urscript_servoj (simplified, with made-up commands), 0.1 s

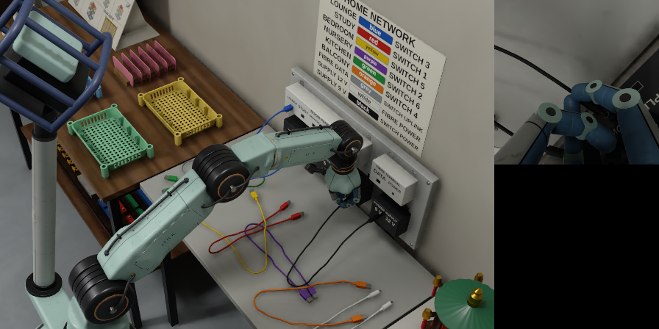R joints 3 39 55 1 68 -9, 652 -37 101, 12 0 -99, 99 9 12, 12, tips 0 28 102, 7 -2 142, -6 -2 142. Torso joints 114. Base. Camera -269 -919 1465, 40 59 -70, 83 -56 1
servoj([0.0601, 0.6724, 0.9562, 0.0211, 1.1832, -0.1517])
rq_move(233)
set_thumb([0.000, 0.028, 0.102])
set_index([0.007, -0.002, 0.142])
set_middle([-0.006, -0.002, 0.142])
set_torso([0.114])
set_base([0.000, 0.000, 0.0000])

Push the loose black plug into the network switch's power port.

servoj([0.0616, 0.6867, 0.9305, 0.0215, 1.1941, -0.1525])
rq_move(230)
set_index([-0.009, -0.004, 0.131])
set_middle([0.005, -0.002, 0.137])
set_base([0.000, 0.000, 0.0001])
